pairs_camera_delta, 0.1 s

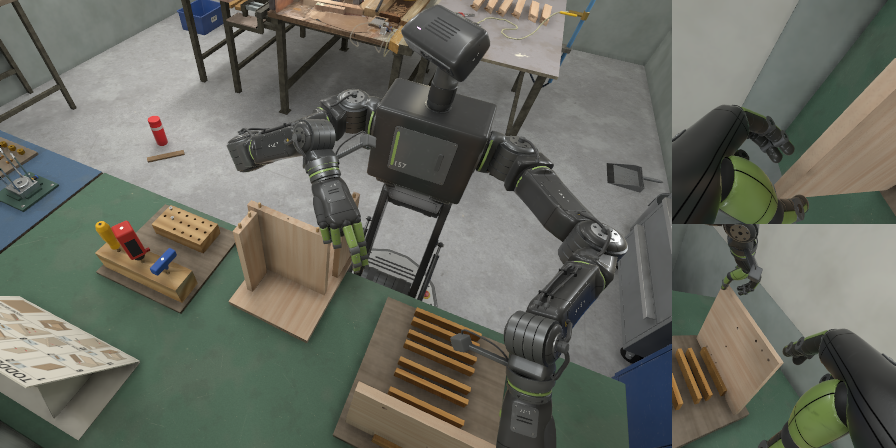R 28 45 731, 13 83 54, 29 49 -82, 96, tips 15 -12 123, 24 106 124, 7 106 126, -10 40 66, -22 39 60. L 290 377 612, 29 72 62, 40 -69 61, 41, tips 15 -18 124, 23 -75 126, 6 -75 126, -10 -40 66, -22 -39 59. Base. Camera 1778, 6 -64 -77

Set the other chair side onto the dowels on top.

R: position x=+1 y=+1 z=-1 thumb thumb_x=+0 thumb_y=+0 thumb_z=+0 index index_x=+0 index_y=+0 index_z=+0 middle middle_x=+0 middle_y=+0 middle_z=+0 ring ring_x=+0 ring_y=+0 ring_z=+0 little little_x=+0 little_y=+0 little_z=+0 | L: position x=+10 y=+26 z=+21 rotation rx=+0.0 ry=+0.0 rz=+0.1 grip=+1 thumb thumb_x=+0 thumb_y=+0 thumb_z=+0 index index_x=+0 index_y=+0 index_z=+0 middle middle_x=+0 middle_y=+0 middle_z=+0 ring ring_x=+0 ring_y=+0 ring_z=+0 little little_x=+0 little_y=+0 little_z=+0
